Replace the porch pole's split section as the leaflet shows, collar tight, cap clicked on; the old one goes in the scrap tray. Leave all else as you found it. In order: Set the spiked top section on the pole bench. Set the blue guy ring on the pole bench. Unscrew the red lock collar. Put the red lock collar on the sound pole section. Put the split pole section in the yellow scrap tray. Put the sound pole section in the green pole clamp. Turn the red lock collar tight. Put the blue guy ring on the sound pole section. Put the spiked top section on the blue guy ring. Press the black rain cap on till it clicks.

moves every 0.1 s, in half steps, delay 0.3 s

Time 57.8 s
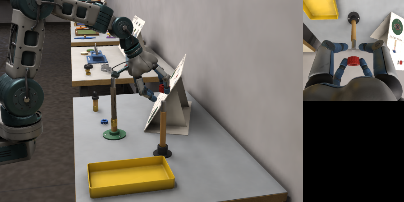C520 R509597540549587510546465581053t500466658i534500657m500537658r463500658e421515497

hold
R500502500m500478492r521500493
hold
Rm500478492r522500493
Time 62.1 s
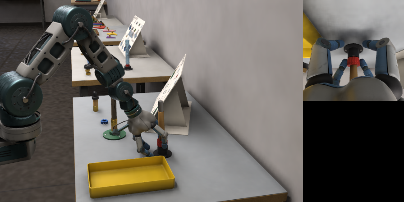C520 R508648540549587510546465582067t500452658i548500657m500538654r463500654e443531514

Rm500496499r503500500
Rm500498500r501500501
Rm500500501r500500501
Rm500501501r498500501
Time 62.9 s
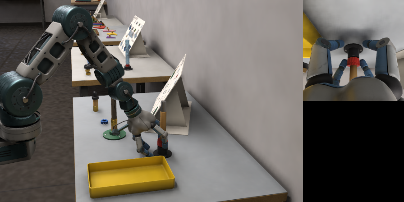C520 R508648540549587510546465582070t500452658i548500657m500540656r459500656e443531514

R481468497m500507501
R468442494i502500500
R461420495m500503500
R460404500
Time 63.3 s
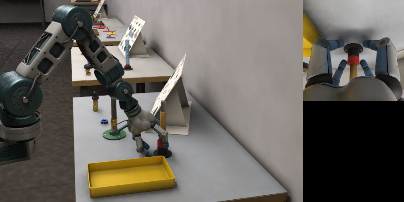C520 R507646540549587510546464582077t500451658i549500657m500547658r453500657e440529512

R463394505
R471390509
R471388512
R470390516499498502500
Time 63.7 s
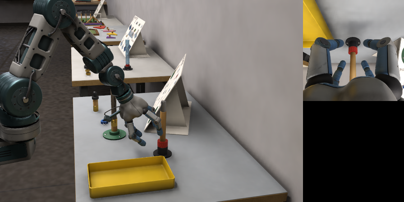C520 R499629539549586510545464582081t500450658i550500657m500550658r450500658e426518503

R467392522499496502500t500503500i498500500m500497500r502500500
R461400535497492503500t500512500i488500500m500488500r512500500
R451410547498488506500t500512500m500488500r512500500
R442428563498480506500t500502499i497500499m500497499r503500499
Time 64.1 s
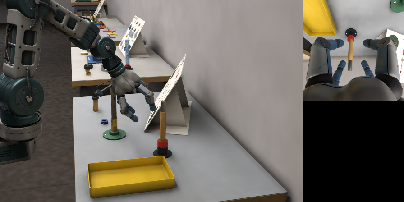C520 R492605542549586511545464582081t500450658i550500657m500550658r450500658e413513493

R437444575498474506500t500509497i487500496m500486496r513500496
R433462585496470505500t500502500i498500500m500497500r503500500
R429476590498468506500t500510498i486500497m500485496r515500496
R433486585498468506500t500498502i503500502m500503502r497500502
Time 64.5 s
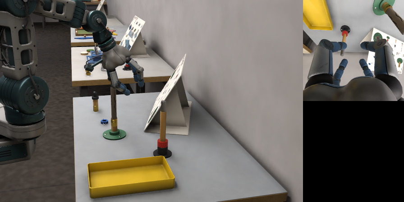C520 R481588553545588515536467587062t500459657i541500657m500541657r459500657e409512490

R440494578499470504500t500497501i503500502
R454516561499478504500
R469538542500484503500
R483548522i501500500
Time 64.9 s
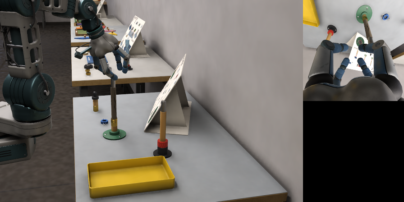C520 R467583571538590522517470594048t500465657i534500656m500532656r467500656e412512494

R493544508
R499530502
R500514500
hold
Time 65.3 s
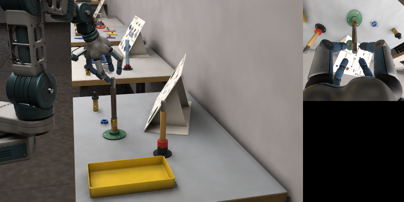C520 R461591579534590526508470595056t500462657i537500658m500537658r463500658e413512499

R500500500500498500500
hold
hold
R504518501t500505500i495500500m500496500r505500500
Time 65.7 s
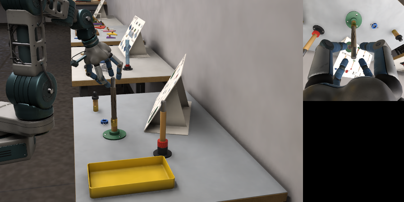C520 R461594579534590526508470595056t500462657i537500657m500537658r463500658e414512499

R509536505m500494500
R513550509t500505500i495500500r505500500
R511554509t500501499i498500499m500497499r503500499
R506546505t500505499i493500498m500493498r508500498
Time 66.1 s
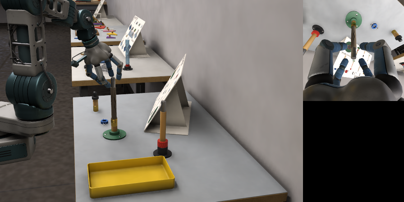C520 R462596579534590526507470595051t500465657i535500657m500535658r465500658e414513501

R503534503t500501500i497500499m500497499r503500499
R501518498t500504499i494500498m500494498r506500498
R500508500t500508501i493500501m500492501r507500501
Rt500510501i492500501m500491501r509500501
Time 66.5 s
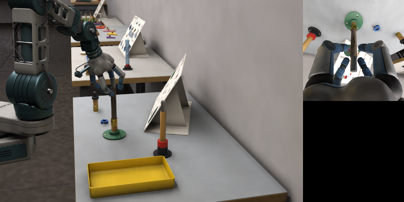C520 R464606581534590526507470595040t500470657i530500656m500529657r471500657e416513507

Rt500510501i492500502m500491502r509500502
Rt500511500i490500501m500490501r510500501
Rt500501500m500499500r501500500
Rt500503497i497500497m500494495r505500496
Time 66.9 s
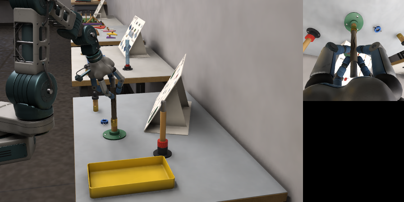C520 R464608581534590526507470595024t500478658i522500657m500521657r479500657e416513507

R501494498t500506495i493500494m500488492r510500493
R501480498t500506497i494500495m500490494
R500464500i493500496
R500454503
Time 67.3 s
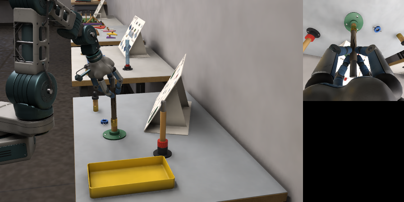C520 R463608581534590526507470595020t500481658i519500658m500519658r480500658e416513507

R502454501
R500460500t500506497i492500496m500489495r511500495
R500474500t500507497i491500496m500488495r511500495
hold
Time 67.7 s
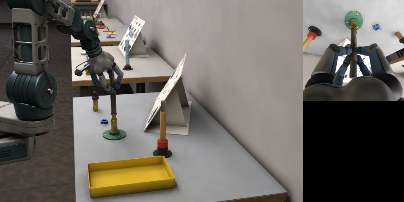C520 R464600581534590526507470595019t500481657i519500657m500519657r481500657e415513503

R500498500
hold
hold
R506502481501504498500
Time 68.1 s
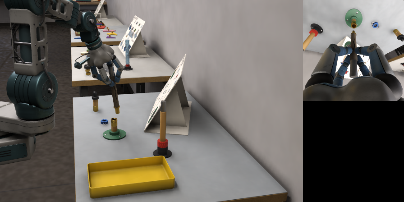C520 R464596581534590526507470595018t500482657i519500656m500518657r482500657e415513502

R514504459500508497500
R524506433501510496500
R531508416502512494500
R537510403502516494500
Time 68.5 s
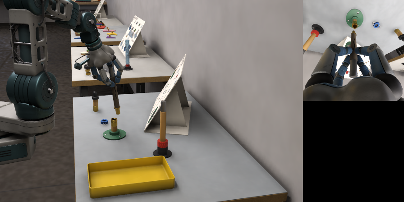C520 R465597577536590525510470595018t500482657i519500656m500518657r482500657e414512499

R539510398501516493500
R539512398501516493500
R537512397502516494500
R537510397502516494500
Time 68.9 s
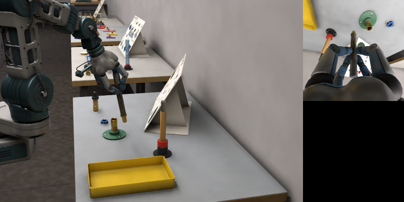C520 R473599557542588523518468593018t500482657i519500656m500518657r482500657e409512488

R538510395502516491500
R538510395502516491500
R537510397504516493500m499488494r511501495
R539512398504516493500e485496487
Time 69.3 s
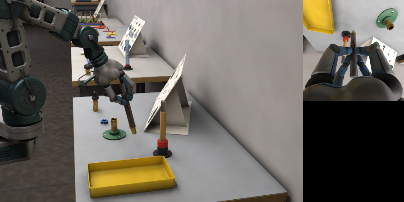C520 R481601535549585519527465590018t500482657i519500656m500518657r482500657e401513481

R539512398505516491500
R535510403505514491500
R532508411504512493500
R525506432502510494500
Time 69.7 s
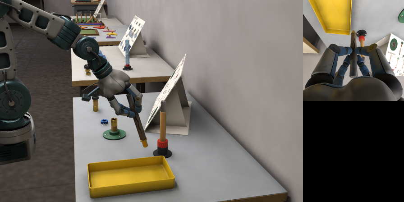C520 R490604513555582516535460585018t500482657i519500656m500518657r482500657e398512478

R518504452501508496500
R510502477
hold
Ri491501496m499488494r511501495
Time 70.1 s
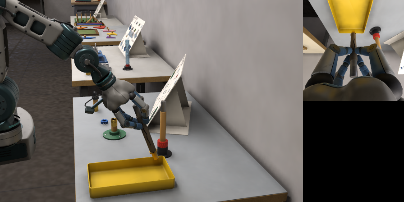C520 R495605498560579513539457581018t500482657i519500656m500518657r482500657e399512477

Ri491501496m499488494r511501495
Ri491501496m499488494r511501495
R500498500501500498500i491501496m499488494r511501495
R500502500i491501496m499488494r511501495
R504518501i491501496m499488494r511501495
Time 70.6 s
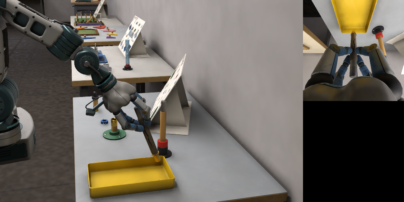C520 R496606497560579513540457581018t500482657i519500656m500518657r482500657e399513477

R509536502i491501496m498488494r511501495
R514554505i491501496m498488494r511501495
R516562503i491501496m498488494r511501495
R513554503i491501496m498488494r511501495
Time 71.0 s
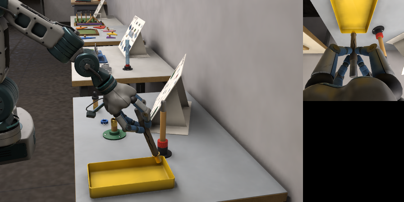C520 R497609497560579513539456581018t500482657i519500656m500518657r482500657e402513477

R509538502t500505498i493501497m499491496r508501496
R496518499497500503500t500502499i498500499m500497499r503500499
R483508495498500506500t500499500i501500500m500501500r499500500
R468518494498500509500t500497500i503500500m500503500r497500500e488504492
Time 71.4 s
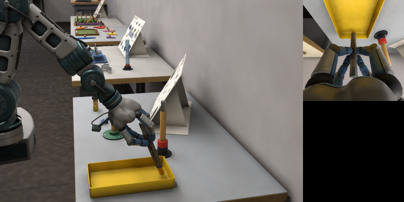C520 R500620498560579513539456581018t500482657i519500656m500518657r482500657e414515480

R458534490499500510500t500495500i505500500m500505500r495500500e491508489
R452552488499500510500e501512493
R455562490498500511500e514520499
R463570491496500510500e526528504
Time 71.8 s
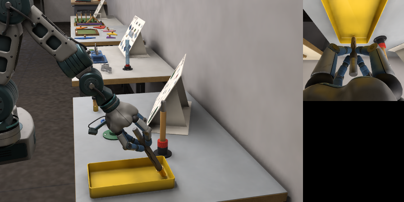C520 R494625496556582512542460581024t500478657i522500657m500521657r479500657e412516479

R471572493498500509500
R481564497i499500499
R490552499t500501499
R493540499
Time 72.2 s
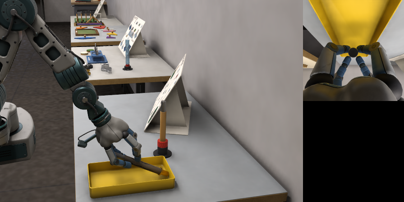C520 R485639494550586511545464582030t500475658i526500657m500524658r476500657e418521480

R496532499i498500499
R500518500
hold
Ri498500499
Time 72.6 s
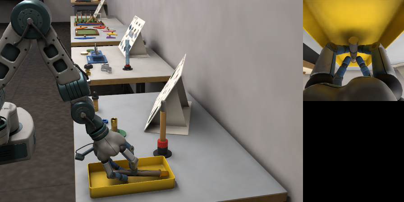C520 R484649494549586511545464582030t500475657i526500657m500524658r476500657e425526481

hold
Ri497500500
Rt500494500i505500500m500506500r494500500
Rt500493500i507500500m500507500r493500500
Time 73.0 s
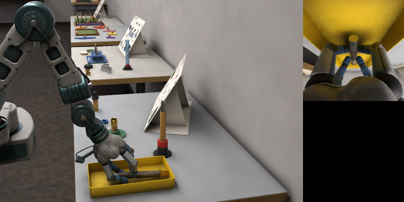C520 R484650494549586511545464582030t500475657i525500656m500524658r476500657e426526482

Rt500493500i507500500
Rt500497500i503500500
Rt500500501i500500501
hold
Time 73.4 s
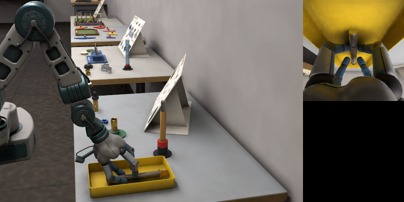C520 R484650494549586511545464582043t500469657i531500657m500530658r470500657e426526481

Rt500501500
Rt500501500
hold
R500498500t500494500i506500500m500506500r494500500
R502482501i508500500r493500500
R502462504499500502500i506500500m500505500
R502436507t500498500i502500500
R505416510500500503500
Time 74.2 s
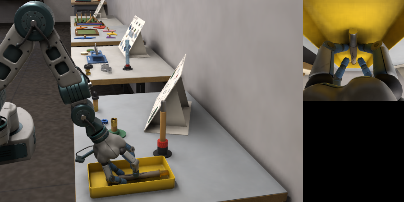C520 R484648494549586511545464582052t500465658i535500658m500535658r465500657e425525481

R506404511500500503500
R506398511500500503500
R506396511500500503500
R509396511499500504500
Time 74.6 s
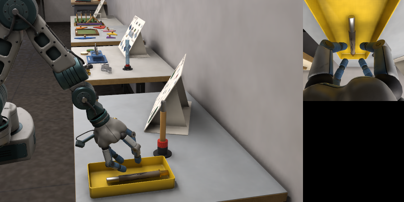C520 R485632496548587510545465582056t500463658i538500658m500537658r462500657e412517479

R514398520499500504500
R519402533499500504500
R525414551499500504500
R531428567499500504500
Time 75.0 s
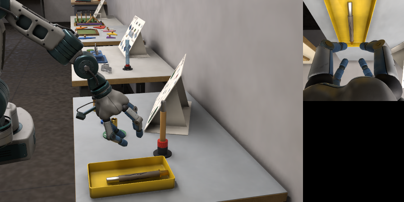C520 R486610499546588510546467582056t500463658i538500658m500537658r462500657e398513476

R539450582500502506500
R544466589499502507500
R546480593498500506500
R545490595499500504500
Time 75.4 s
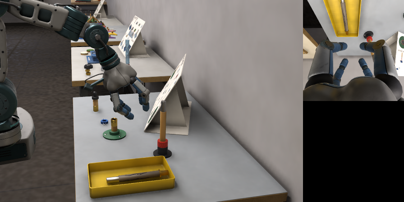C520 R493595512543590509548468582056t500463658i538500658m500537658r462500657e402513479

R543504588499500504500
R543516578498500506500e568522556
R541534557499500507500
R536546534499500507500
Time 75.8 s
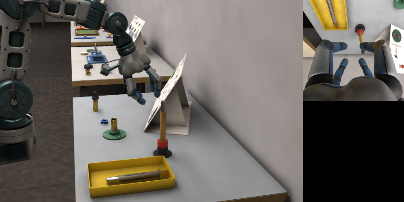C520 R502592531539592508549472582056t500463658i538500658m500537658r462500657e416514491

R528544517499500507500
R519536509499500504500
R509520502
hold
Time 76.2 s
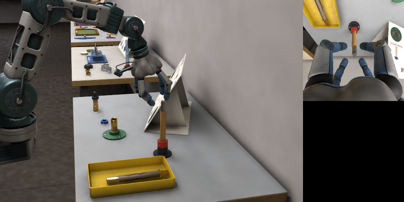C520 R509601540533594507551476583056t500463658i538500658m500537658r462500657e429519500

hold
hold
hold
R506520500t500505500i495500500m500495500r505500500
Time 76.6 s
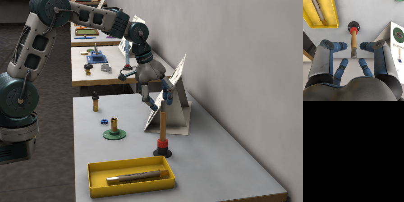C520 R511603540533594506551477583056t500463658i538500658m500537658r462500657e430520501

R511540502i494500500
R513556503t500505500i494500500m500495500r505500500
R513558503t500501500i498500500r501500500
R509548502t500505498i493500497m500492497r507500498
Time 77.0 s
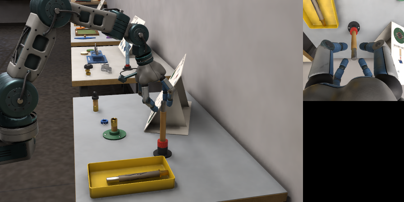C520 R512607540533594506551477583049t500466658i534500658m500534658r465500657e432521502

R504536501t500505500i495500500m500495500r504500500
R500520500t500511500i489500500m500489500r511500500
Rt500510501i491500501m500491501r510500501
Rt500511500i489500500m500489500r511500500
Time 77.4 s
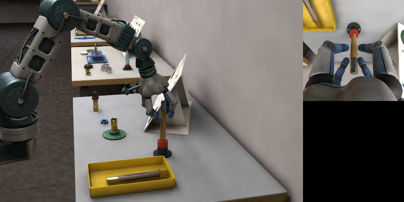C520 R514618541532594506551477583037t500471657i528500656m500527656r471500656e437524504

R500500500t500508500i490500500m500490500r511500500
Rt500503498i495500497m500494497r504500497
Rt500507494i488500491m500486491r511500492
Rt500512492i481500487m500480486r518500488
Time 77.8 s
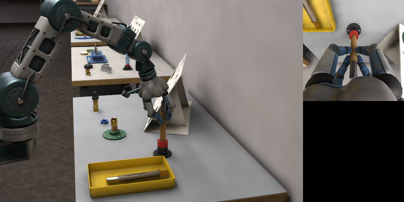C520 R514619541533594507551476583019t500481659i519500659m500520659r481500658e437524505

R500500500t500507496i488500493m500487492r511500494
Rr509500495
R499498502m500488494
hold
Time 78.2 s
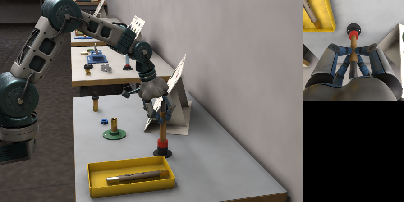C520 R513619541532594506551477583018t500482656i518500656m500518656r481500656e437525505

hold
R500498500
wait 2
R500480500
R500460500
R500444500
R500434500t500507496i488500494m500486493r511500495
R499420502t500509496i485500493m500484492r513500494
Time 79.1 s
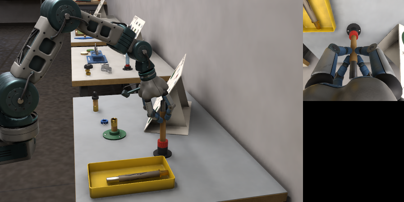C520 R513616541532594506551477583018t500482656i518500656m500518656r481500656e436523504

R495412503500498500500t500510495i483500491m500483490r514500493
R481424515499494502500t500511494m500482489r515500492
R468444528497492503500m500482490
R449468543499488504500
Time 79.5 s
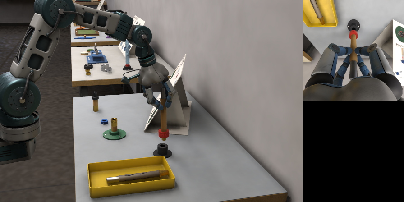C520 R513601541533594507551476583018t500482656i518500656m500518656r482500656e431519502

R434484554499484504500
R422494562497480503500
R418498566497478503500
R418500566499478504500
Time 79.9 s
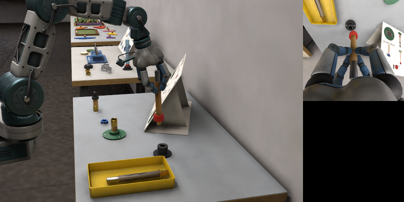C520 R505591548530595508545478586017t500482656i518500656m500518656r482500655e426517502

R419500565499478504500
R419500565499478504500
R418498566500478503500
R422500562500480503500
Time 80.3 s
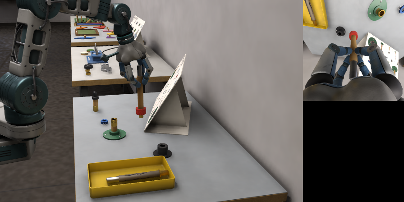C520 R488591562527596511532480593017t500482656i518500656m500518656r482500655e421515504

R430502556500482503500t500510495i482500490r514500493
R447516542500486503500e495508514
R464528529500490503500
R481534513
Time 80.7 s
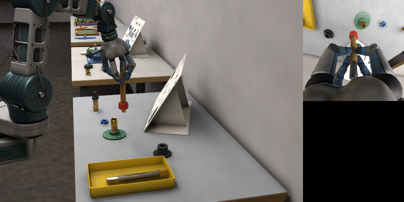C520 R471591575523596515517481597017t500482656i518500656m500518656r482500655e418514506

R493532505500496500500
R499520502500498500500
hold
R500500500
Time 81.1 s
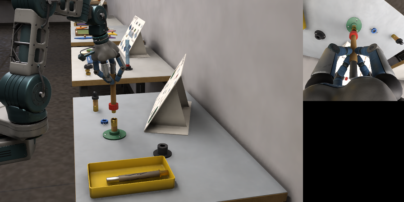C520 R464597581521596516512481598017t500482656i518500656m500518656r482500655e418516509

hold
R501500498
hold
hold
hold
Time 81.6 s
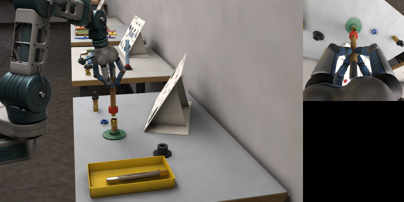C520 R464599581521596516511481598017t500482656i518500656m500518656r482500655e418516509

R502506501
R503512503
R502514501
R499510502
R500508500
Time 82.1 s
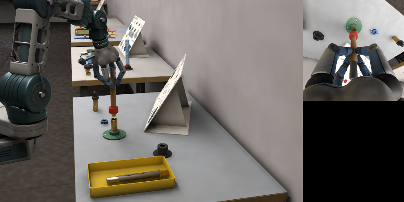C520 R464600581521596516511481598017t500482656i518500656m500518656r482500655e419516510

R500510500
R500520500
R500528500
R500530500
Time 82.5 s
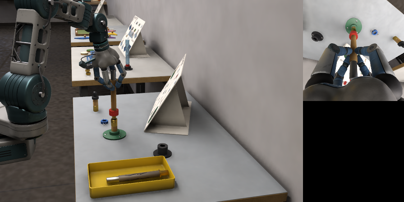C520 R464602581521596516511481598017t500482656i518500656m500518656r482500655e419516511

R500528500
R498516499
hold
R498500499i482499490m501482490r514499493
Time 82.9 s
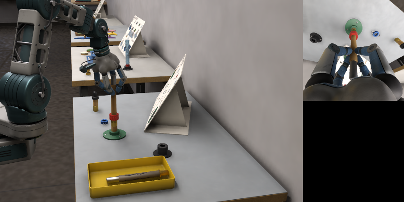C520 R464608581521596516511481598017t500482656i518500656m500518656r482500655e420517513

R500500500
hold
Rt500505498i491500496m501490496r507500497
Rt500501500i500500501m500500501r501500500
Rt500498500i502500500m500502500r498500500
R500502500t500496500i504500500m500504500r496500500
Rt500492500i508500499m500508499r492500500
Rt500492501i509500500m500508500r492500501
